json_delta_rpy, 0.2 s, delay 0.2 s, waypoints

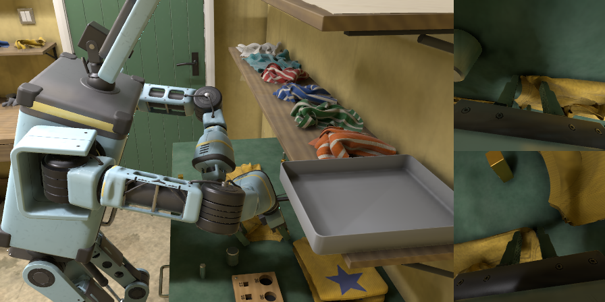R 599 -63 818, 46 6 -88, 2 -100 -5, 29. L 466 -68 818, 47 4 -88, 0 100 5, 40. Base. Camera 319 -954 1600, 9 88 -47, 99 -10 0

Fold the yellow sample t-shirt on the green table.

{"right": {"position": {"x": 1.1, "y": 1.1, "z": -3.2}, "rotation": {"roll": -0.2, "pitch": 0.0, "yaw": -0.6}, "grip": 0.22}, "left": {"position": {"x": 1.1, "y": 2.9, "z": -2.6}, "rotation": {"roll": -0.2, "pitch": -0.2, "yaw": -0.2}, "grip": 0.27}, "base": {"forward": 0.0, "left": 0.2, "turn_left": 0.0}}
